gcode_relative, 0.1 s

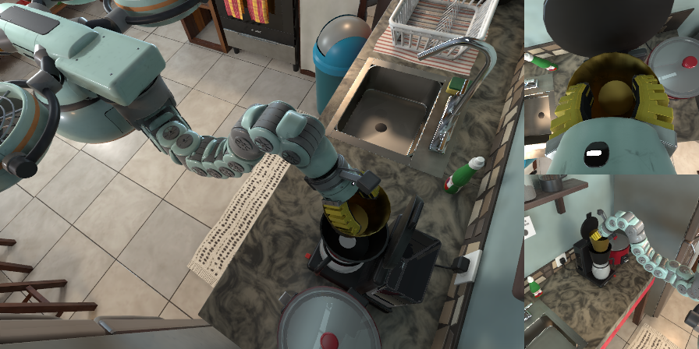R 804 -9 1251, 66 -3 -75, -4 -100 0, 55. Camera 801 -221 1746, -35 34 -87, 85 51 -14

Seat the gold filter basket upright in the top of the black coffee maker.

G91 G1 X2.1 Y-2.5 Z-16.2 A0.0 B0.0 C0.0 S68.3
